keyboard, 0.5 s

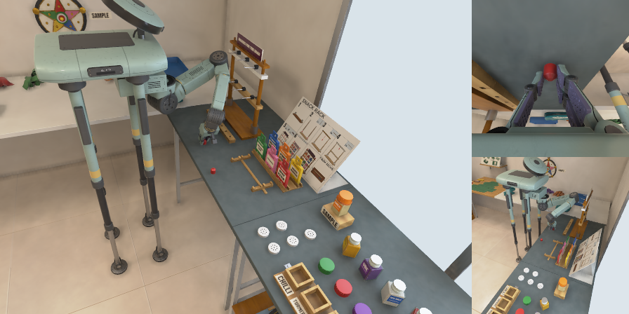R -80 944 1315, -22 86 45, -90 0 -43, 23. Base. Camera 1772, 6 62 78, 100 -9 0

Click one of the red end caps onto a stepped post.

> d5 r65 w4 k2 q10 l5 x23
